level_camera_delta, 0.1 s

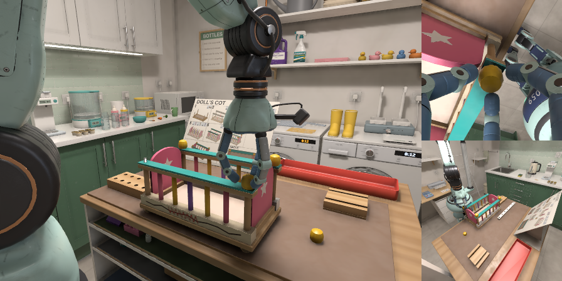R 70 180 436, 0 100 0, -63 0 -78, 33, tips 0 -25 146, 22 13 146, -21 12 147. Base. Camera 354, 0 24 97, 100 1 0

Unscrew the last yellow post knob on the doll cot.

R500504500500500500492t500504500i496498500m504497500
